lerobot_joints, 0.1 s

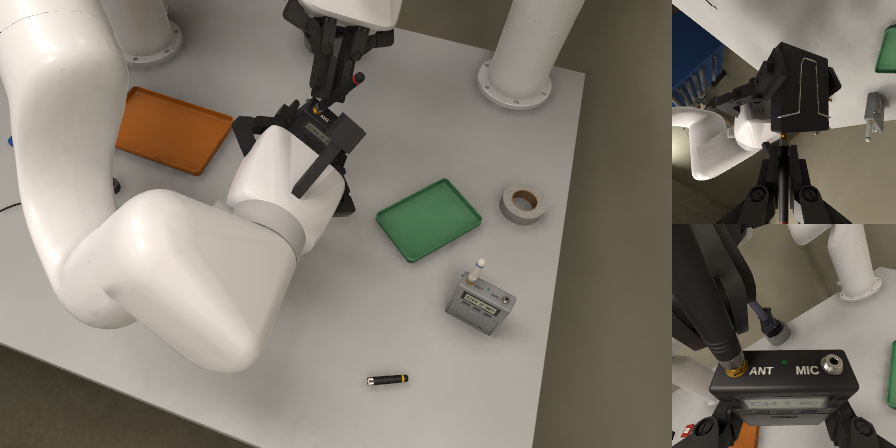R joints 18 62 20 54 33 125 -97, 396 34 186, -97 11 -23, 22 80 -56, 64. L joints 26 -32 19 151 -38 27 -76, 393 57 281, 70 -9 -71, -31 86 -41, 8. Camera 764 108 617, -52 -6 -85, -14 99 2
{"right_j1.pos": 18.1, "right_j2.pos": 62.0, "right_j3.pos": 19.7, "right_j4.pos": 54.2, "right_j5.pos": 33.2, "right_j6.pos": 125.0, "right_j7.pos": -97.0, "right_grip.pos": 72, "left_j1.pos": 26.1, "left_j2.pos": -31.8, "left_j3.pos": 19.5, "left_j4.pos": 151.2, "left_j5.pos": -37.6, "left_j6.pos": 27.4, "left_j7.pos": -76.5, "left_grip.pos": 9}

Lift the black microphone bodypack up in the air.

{"right_j1.pos": 17.9, "right_j2.pos": 62.0, "right_j3.pos": 19.7, "right_j4.pos": 54.4, "right_j5.pos": 33.3, "right_j6.pos": 125.0, "right_j7.pos": -97.2, "right_grip.pos": 62, "left_j1.pos": 26.0, "left_j2.pos": -31.7, "left_j3.pos": 19.7, "left_j4.pos": 151.3, "left_j5.pos": -37.8, "left_j6.pos": 27.4, "left_j7.pos": -76.2, "left_grip.pos": 24}
